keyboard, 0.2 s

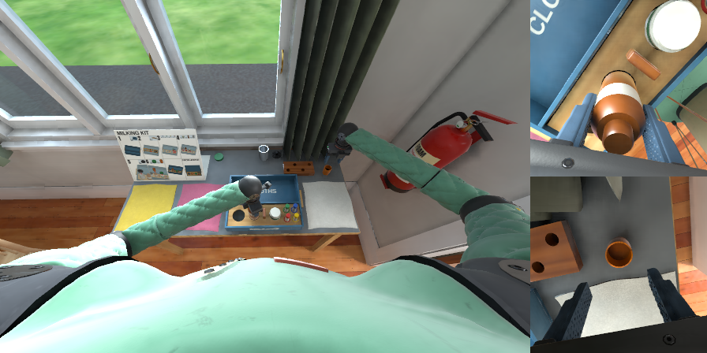R 366 769 587, -1 100 0, 100 1 2, 63. L -55 774 311, 0 100 0, 43 0 -90, 49. Base. Head 0 57. Camera 901, 0 84 54, 100 0 0

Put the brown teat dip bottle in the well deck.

L> f4 w1 x8
